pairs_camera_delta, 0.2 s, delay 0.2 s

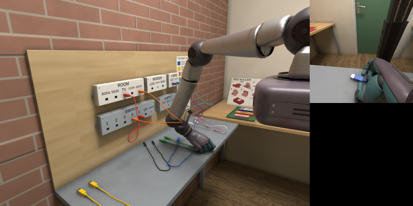R 272 233 931, 48 68 55, 64 16 -75, 10, tips 17 30 106, 18 65 108, 6 43 73, -10 40 65, -21 39 59. Base. Camera 1278, -4 -97 -24

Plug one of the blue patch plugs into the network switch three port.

position x=+0 y=+0 z=+0 rotation rx=+0.1 ry=+0.0 rz=-0.1 grip=-7 thumb thumb_x=+0 thumb_y=+5 thumb_z=+0 index index_x=+0 index_y=-6 index_z=+0 middle middle_x=+0 middle_y=+0 middle_z=+0 ring ring_x=+0 ring_y=+0 ring_z=+0 little little_x=-1 little_y=+0 little_z=+0 | base forward=+0 left=+0 turn_left=+0.0
